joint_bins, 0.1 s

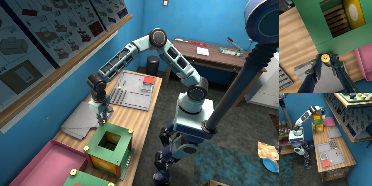R joints 7 48 54 90 -42 64 69, 504 263 235, 0 1 -100, 19 98 1, 22. Torso joints 423. Base. Camera 210 686 928, 16 -71 -68, -96 -28 7

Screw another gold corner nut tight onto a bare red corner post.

128 128 128 128 128 128 128 69 128 128 128 128
